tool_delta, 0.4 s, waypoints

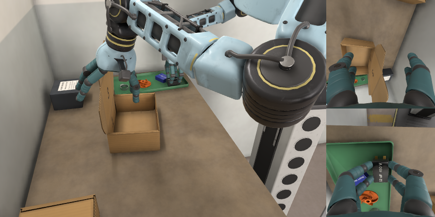R 43 515 1023, -1 100 0, 25 0 -97, 30, tips 19 -23 130, 19 23 131, -19 24 131, -19 -23 130. L -134 304 533, -32 94 15, -91 -25 -33, 112, tips 19 66 131, 19 -66 131, -19 -66 131, -19 66 131. Base. Camera 554, 0 55 83, 100 1 0

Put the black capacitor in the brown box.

R441525445501494504485t500512497i500480494m500481494r500519494 L500500500t500500500i500500500m500500500r500500500 B500500500
